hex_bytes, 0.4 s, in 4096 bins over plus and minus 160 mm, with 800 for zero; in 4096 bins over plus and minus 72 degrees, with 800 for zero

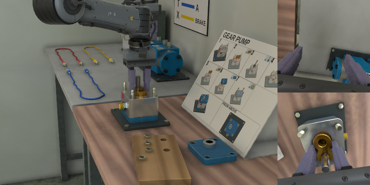R 2 392 1276, 0 100 0, -96 0 -30, 37. L 38 285 1625, 0 100 0, -29 0 96, 94. Base. Camera 500, 0 31 95, 100 0 0

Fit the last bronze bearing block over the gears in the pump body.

80380484E800800800FF6800800800800800800000800800800
